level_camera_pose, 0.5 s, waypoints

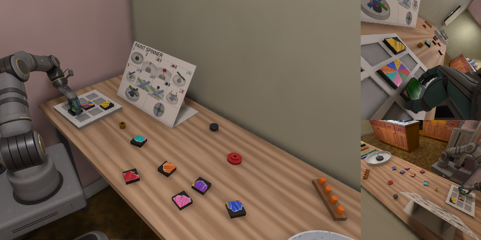R -464 682 988, 0 100 -1, 74 0 -68, 51, tips 13 6 104, 17 70 105, 4 71 105. Base. Camera 1556, 1 60 80, 100 -2 0
R384670497500600499574500432051t500500500i500500500m500500500 B500500500

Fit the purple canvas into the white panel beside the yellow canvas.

R394663490500600499581500442057t500497500i500503500m500503500
